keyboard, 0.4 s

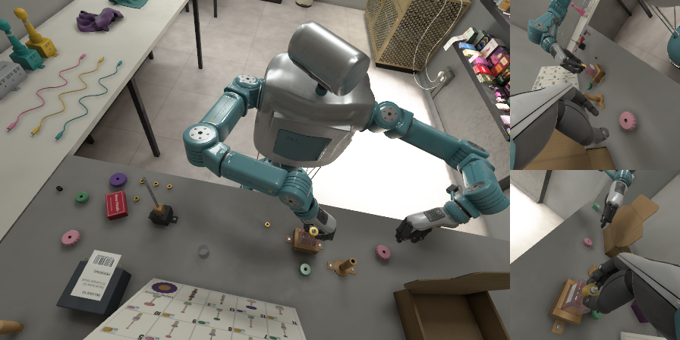R 251 699 266, -1 100 -1, 92 0 -38, 18, tips 14 29 124, 24 62 126, 6 63 125. L 531 680 245, 2 95 -31, 100 -2 1, 17, tips 15 -24 124, 15 -69 125, 7 -43 74. Base. Camera 806, 9 82 56, 99 -10 0

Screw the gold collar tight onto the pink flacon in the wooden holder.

R> f1 w1 e41 x15
